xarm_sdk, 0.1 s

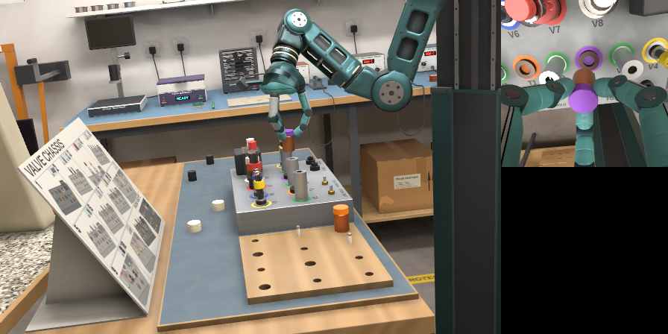R 329 -255 171, 0 0 -100, -98 -21 0, 22, tips 0 -20 152, 16 9 152, -17 10 151. Base. Camera 1274 640 452, -65 -71 -26, -71 69 -10
arm.set_servo_cartesian([329.2, -255.5, 171.3, -180.0, 0.0, -77.9])
arm.set_gripper_position(129)
arm.move_thumb(0.0, -20.1, 151.6)
arm.move_index(15.9, 9.2, 151.9)
arm.move_middle(-17.4, 10.0, 151.5)
base.move(0.0, 0.0, 0.0)

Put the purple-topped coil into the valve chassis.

arm.set_servo_cartesian([323.7, -259.6, 146.6, -180.2, -0.2, -70.9])
arm.set_gripper_position(44)
arm.move_thumb(0.0, -5.6, 144.5)
arm.move_index(-1.1, -1.8, 141.8)
arm.move_middle(-0.4, -1.0, 141.5)
